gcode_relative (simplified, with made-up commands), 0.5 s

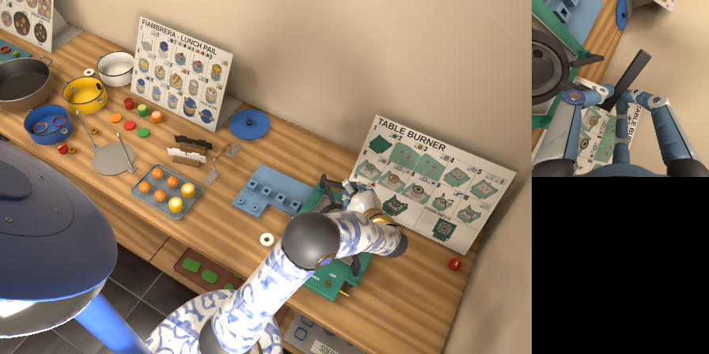R 587 -37 1100, 63 66 -41, 57 -2 82, 8, tips 0 -18 146, 4 7 143, -7 7 143. Base. Camera -102 -197 2079, 49 31 -81, 54 -84 1

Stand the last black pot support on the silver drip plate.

G91 G1 X48.4 Y-78.1 Z-29.0 A-2.5 B-25.6 C5.6 S8.1
